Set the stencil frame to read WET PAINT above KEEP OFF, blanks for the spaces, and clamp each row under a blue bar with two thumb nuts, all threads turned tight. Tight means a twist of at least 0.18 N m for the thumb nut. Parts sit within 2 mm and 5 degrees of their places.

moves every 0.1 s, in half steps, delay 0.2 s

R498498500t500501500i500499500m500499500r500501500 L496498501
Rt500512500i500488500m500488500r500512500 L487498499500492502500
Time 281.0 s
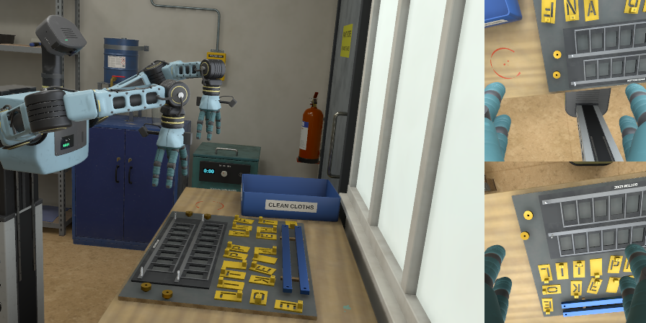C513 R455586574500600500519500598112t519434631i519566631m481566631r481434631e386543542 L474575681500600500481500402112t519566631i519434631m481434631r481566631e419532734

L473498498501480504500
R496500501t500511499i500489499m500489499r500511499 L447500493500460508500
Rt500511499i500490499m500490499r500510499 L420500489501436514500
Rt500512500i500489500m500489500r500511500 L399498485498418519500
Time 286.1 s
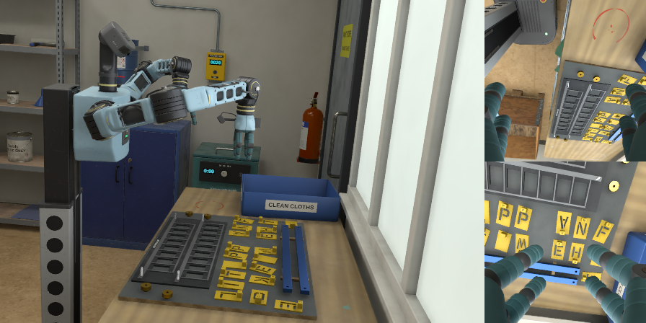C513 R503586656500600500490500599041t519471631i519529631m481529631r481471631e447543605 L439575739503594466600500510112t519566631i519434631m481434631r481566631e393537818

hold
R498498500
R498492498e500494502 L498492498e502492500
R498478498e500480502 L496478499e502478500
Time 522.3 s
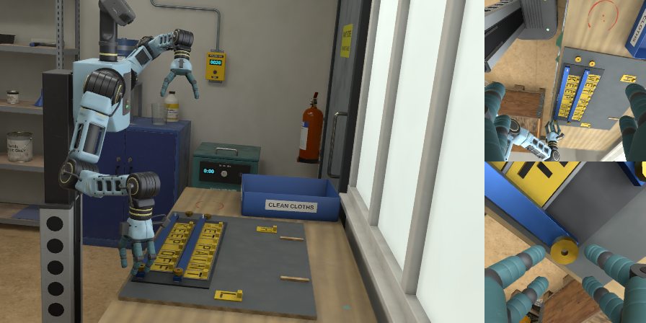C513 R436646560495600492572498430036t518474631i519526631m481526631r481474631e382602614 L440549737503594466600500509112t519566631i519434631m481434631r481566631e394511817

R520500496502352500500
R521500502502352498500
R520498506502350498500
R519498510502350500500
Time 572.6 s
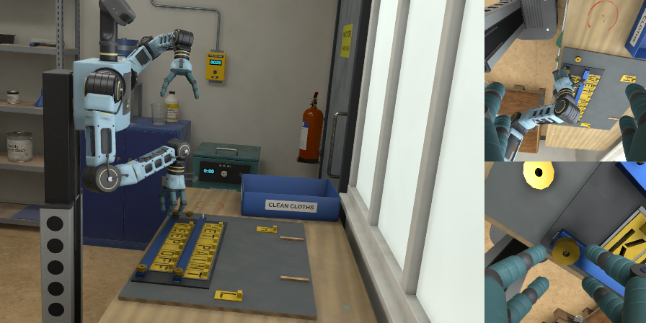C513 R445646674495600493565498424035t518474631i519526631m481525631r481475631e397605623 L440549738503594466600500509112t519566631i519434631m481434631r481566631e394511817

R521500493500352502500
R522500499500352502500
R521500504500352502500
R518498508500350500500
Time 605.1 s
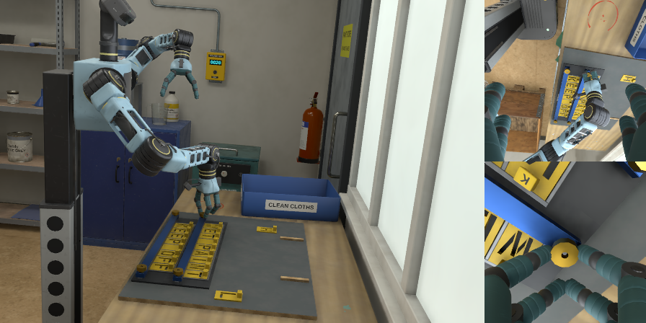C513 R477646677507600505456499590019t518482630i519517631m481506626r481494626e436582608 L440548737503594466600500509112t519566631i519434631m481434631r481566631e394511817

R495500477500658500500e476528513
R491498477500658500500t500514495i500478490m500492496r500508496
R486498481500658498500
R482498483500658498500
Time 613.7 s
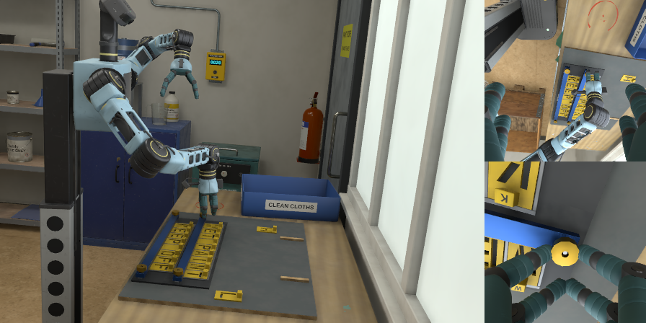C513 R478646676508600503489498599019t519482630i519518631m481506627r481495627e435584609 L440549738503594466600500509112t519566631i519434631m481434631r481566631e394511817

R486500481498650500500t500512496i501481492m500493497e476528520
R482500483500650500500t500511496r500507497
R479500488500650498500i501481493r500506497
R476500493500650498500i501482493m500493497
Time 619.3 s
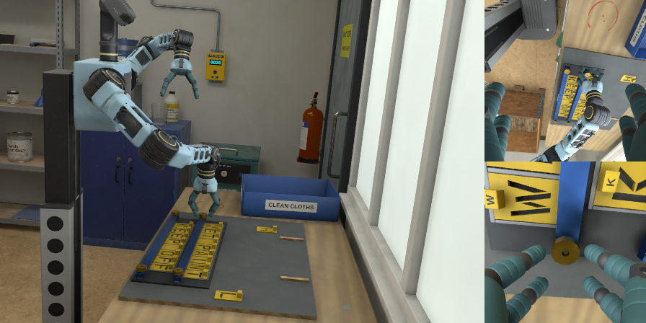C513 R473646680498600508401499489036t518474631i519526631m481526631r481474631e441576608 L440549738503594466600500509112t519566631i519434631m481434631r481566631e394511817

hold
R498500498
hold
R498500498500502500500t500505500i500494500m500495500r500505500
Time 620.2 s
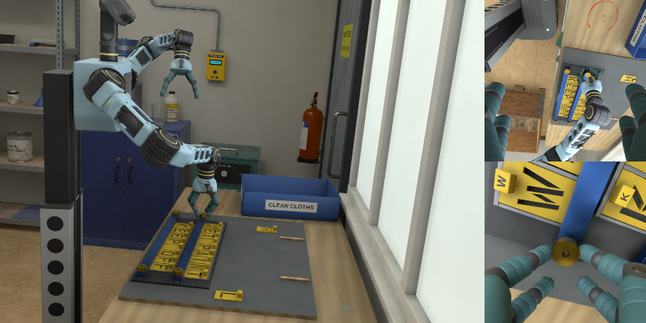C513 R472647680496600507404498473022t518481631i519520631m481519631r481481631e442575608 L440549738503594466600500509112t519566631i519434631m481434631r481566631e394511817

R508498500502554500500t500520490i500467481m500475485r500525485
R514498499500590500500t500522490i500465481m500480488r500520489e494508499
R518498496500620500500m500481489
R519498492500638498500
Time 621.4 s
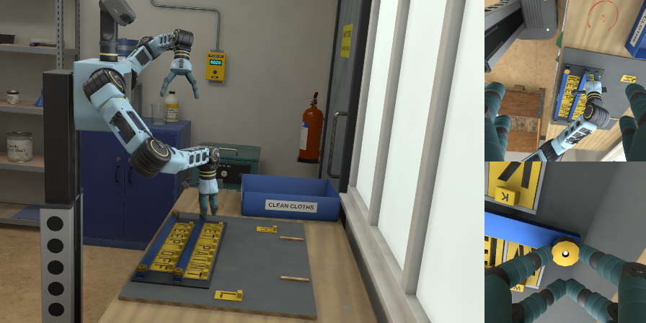C513 R478647676508600503487498599018t518483630i519518631m481506626r481495626e435583608 L440549738503594466600500509112t519566631i519434631m481434631r481566631e394511817

R488498482500620498500i500470485m500485492r500515492
R487498486500602498500
R488498490500588498500
R488498492500580500500t500518493r500514492
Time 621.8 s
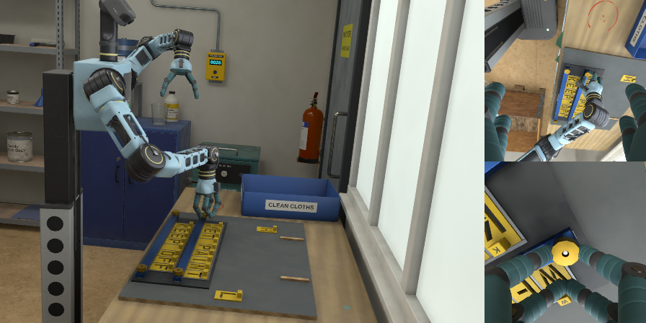C513 R477647672507600496560499580019t519483630i519518631m481506627r481495626e431588610 L440549738503594466600500509112t519566631i519434631m481434631r481566631e394511817

R488498492500578500500i500471486
R487498495500576500500m500486492e488514513
R487498497500576500500t500517493i500472486r500513492
R487498497500576500500
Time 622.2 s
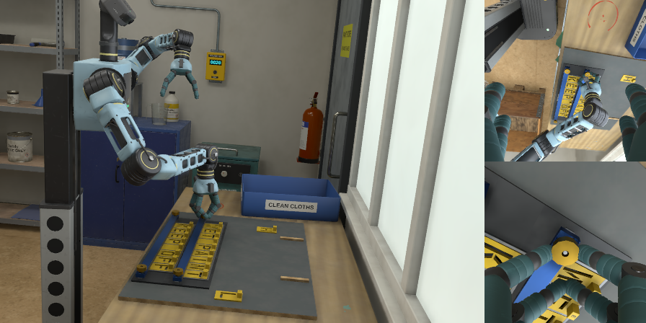C513 R475647671505600493590499543019t519483630i519518631m481506627r481495627e428592612 L440549738503594466600500509112t519566631i519434631m481434631r481566631e394511817

R485498499500576500500
R485498499500576500500
R486498501500574500500
R488500501500560500500
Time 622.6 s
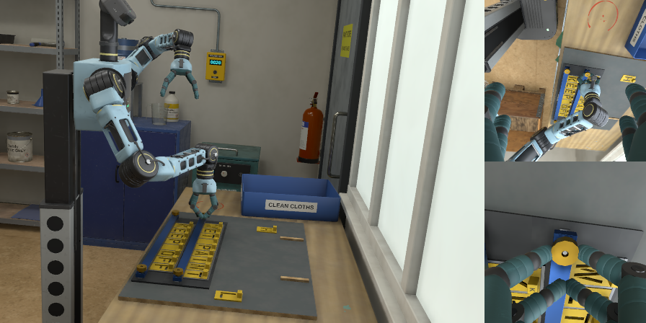C513 R473647670501600492600499502019t519483630i519518631m481506627r481495626e425594615 L440549738503594466600500509112t519566631i519434631m481434631r481566631e394511817

R502498498500482500500
R503498497
hold
hold
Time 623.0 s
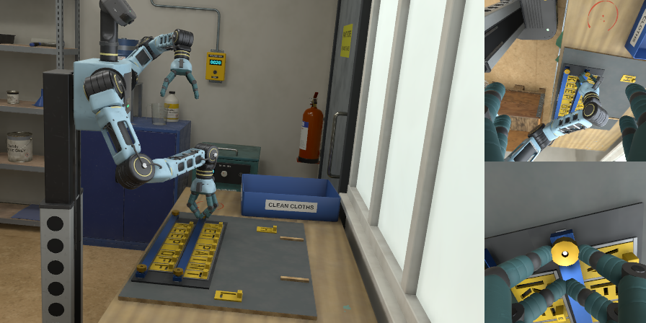C513 R472647671499600492596499474019t518483630i519518631m481506627r481495626e423596617 L440549738503594466600500509112t519566631i519434631m481434631r481566631e394511817

hold
R498498500500504500500t499520492i500469484m500483490r500516491
R496498501500512500500t499522490i500466481m500480488r500519488
R494498501500524500500i500465480m500480487r500520487
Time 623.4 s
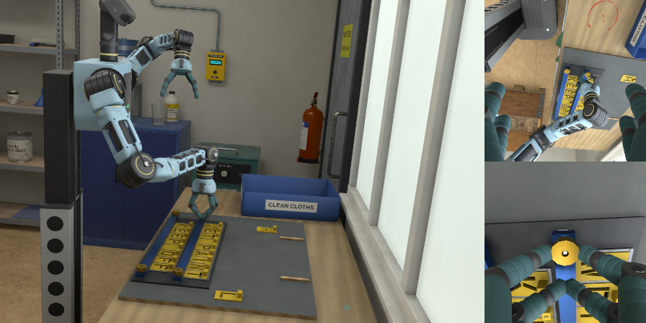C513 R472647670500600491599499489019t519483630i519518631m481506627r481495626e424595616 L440549738503594466600500509112t519566631i519434631m481434631r481566631e394511817

R492498502500536500500m500480487
R492498502500542500500
R492498502500544500500
R492500502502546500500
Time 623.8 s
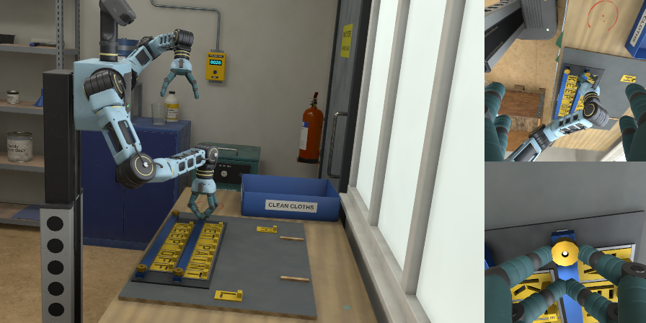C513 R472647671499600491598499479018t518483630i519518631m481505627r481495626e423596617 L440549738503594466600500509112t519566631i519434631m481434631r481566631e394511817

R490498502500546498500
R498498498500496500500
hold
hold
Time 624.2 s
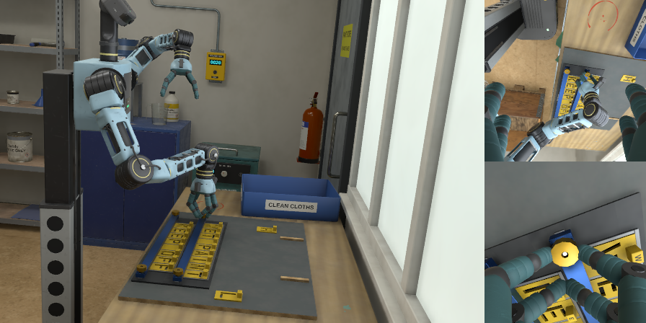C513 R471647671497600492590499456019t516483630i519518631m481505627r481495626e421598619 L440549738503594466600500509112t519566631i519434631m481434631r481566631e394511817

hold
hold
R498500498500506500500
R496500501500514500500
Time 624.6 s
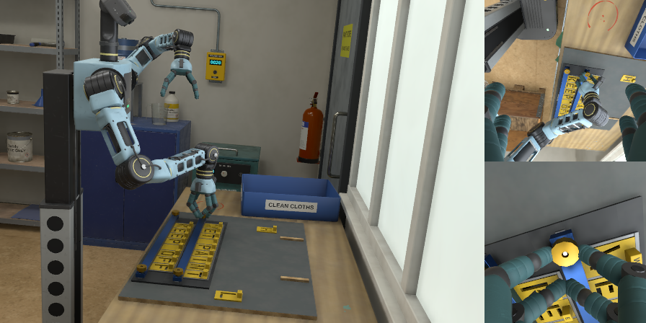C513 R471647671498600492593499463019t517483630i519518631m481505627r481495626e422597618 L440549738503594466600500509112t519566631i519434631m481434631r481566631e394511817

R496498501500518500500
R496498501500516500500
R496500499500512500500
hold
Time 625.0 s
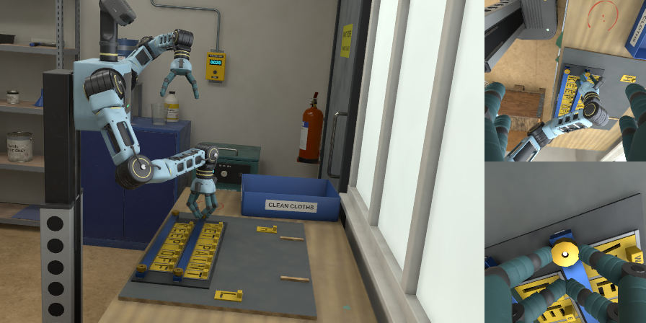C513 R471647671497600492591499459019t517483630i519518631m481505627r481495626e421598619 L440549738503594466600500509112t519566631i519434631m481434631r481566631e394511817

Rt502522490i499465480
Ri498465480
Ri498465480
Ri498465480
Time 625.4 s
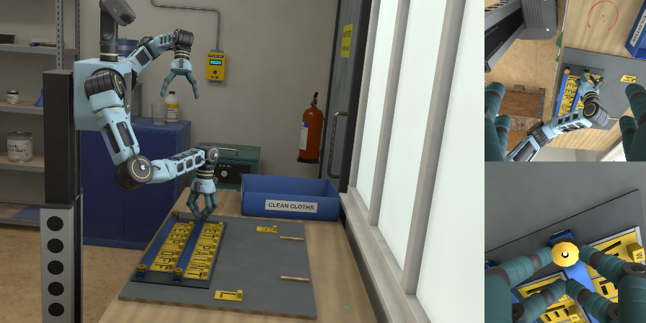C513 R471647671497600492589499455019t517483630i519518631m481505627r481495626e421598619 L440549738503594466600500509112t519566631i519434631m481434631r481566631e394511817

R498498498500498500500t501512496i499481492m500489494r500510494
R500498498500494500500t499500500i500499500m500499500r500499500
R500500498500492500500t500498500i500502500m500502500r500498500
R500500498t500496500i500504500m500504500r500497500
R498500498500496502500t501490500i500510500m500515502r500486502
Rt501479500i500521499m500526503r500474503
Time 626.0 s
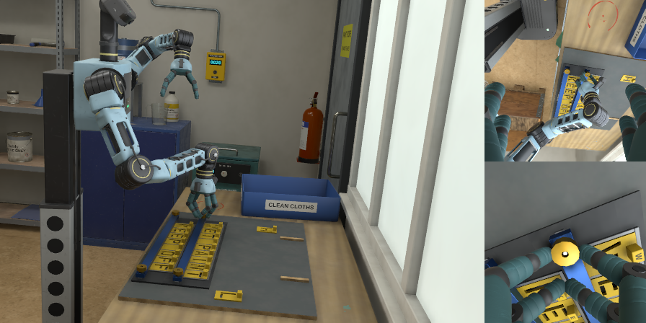C513 R471647671497600492591499458023t516481631i519520631m481507627r481493627e421598619 L440549738503594466600500509112t519566631i519434631m481434631r481566631e394511817

Rt501485500i500515500m500525503r500475503
Rt501492500m500518502r500482502
Rr500490501
hold
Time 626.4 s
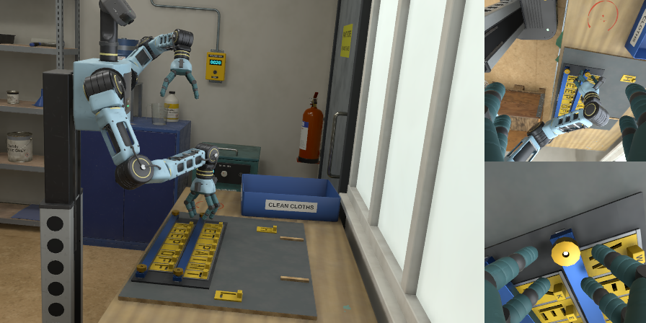C513 R471647671496600492591500459056t517464631i519536631m481528630r481472630e422598619 L440549738503594466600500509112t519566631i519434631m481434631r481566631e394511817

Rm500503500
hold
R500478500m500501500
R500438500500502498500
R500406500e527484492
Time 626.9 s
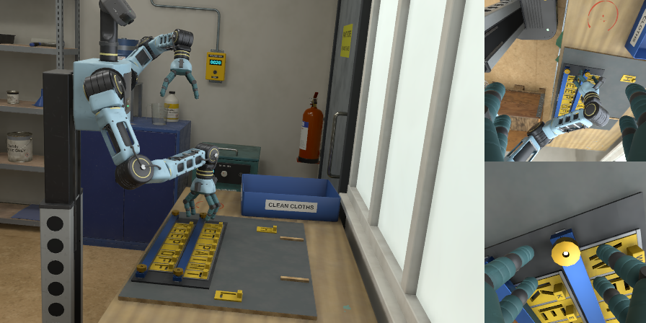C513 R471647671496600492591500459059t518462631i519538631m481537631r481463631e422598619 L440549738503594466600500509112t519566631i519434631m481434631r481566631e394511817

R498392498500506498500e541470483
R498398498500506500500e549462479
R498410498500506500500e552456476
R498430498500506502500e546456478
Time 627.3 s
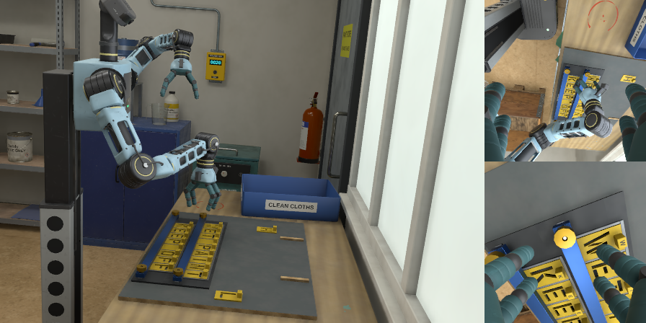C513 R471635671497600492591499458059t518462631i519538631m481538631r481463631e425596618 L440549738503594466600500509112t519566631i519434631m481434631r481566631e394511817

R497452497e537464480
R495472497500504502500e522476487
hold
hold
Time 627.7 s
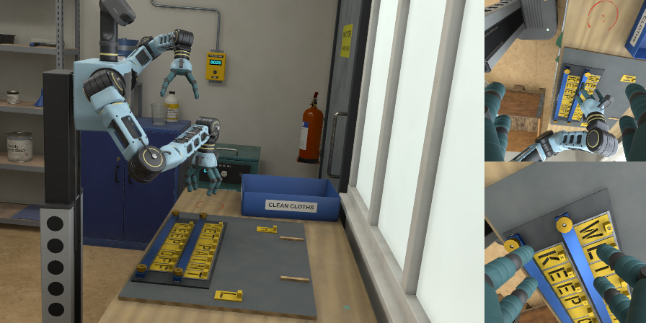C513 R471623671497600492589499455059t518462631i519538631m481538631r481463631e432589614 L440549738503594466600500509112t519566631i519434631m481434631r481566631e394511817

hold
hold
hold
hold
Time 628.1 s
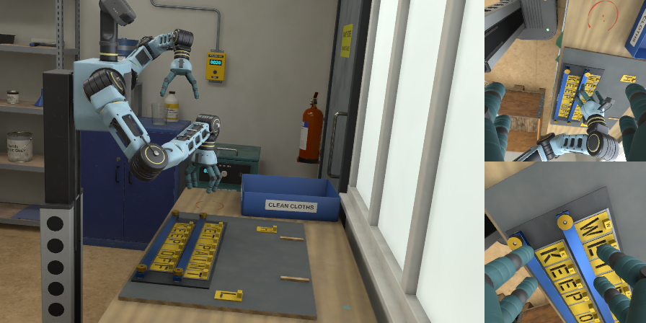C513 R471621671497600492589499454059t518462631i519538631m481538631r481463631e433588613 L440549738503594466600500509112t519566631i519434631m481434631r481566631e394511817

hold
hold
hold
hold
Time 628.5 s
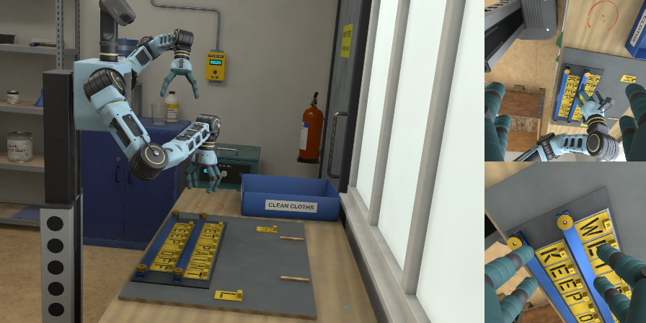C513 R471621671496600492589500454059t518462631i519538631m481538631r481463631e433588613 L440549738503594466600500509112t519566631i519434631m481434631r481566631e394511817

hold
hold
hold
hold
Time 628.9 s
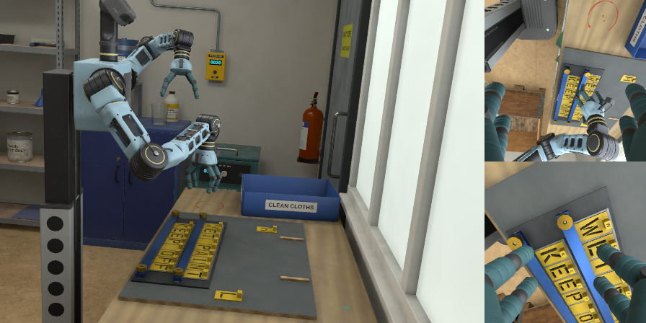C513 R471621671496600492589500454059t518462631i519538631m481538631r481463631e433588613 L440549738503594466600500509112t519566631i519434631m481434631r481566631e394511817

done
